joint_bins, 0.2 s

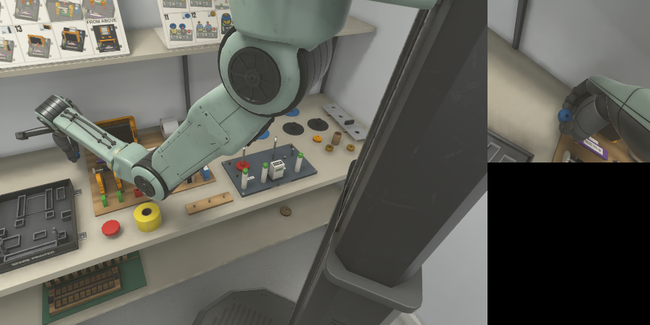R joints 6 31 72 -21 -72 36, 768 -127 72, 1 0 -100, 76 -65 0, 26, tips 20 34 148, 31 79 150, 8 79 149, -13 50 69. Torso joints 627. Base. Camera -23 360 747, 26 -70 -67, -91 -40 6

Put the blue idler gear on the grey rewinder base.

135 114 166 134 108 113 24 128 129 128 128 128 128 128 128 128 127 129 128 128 128 128 128
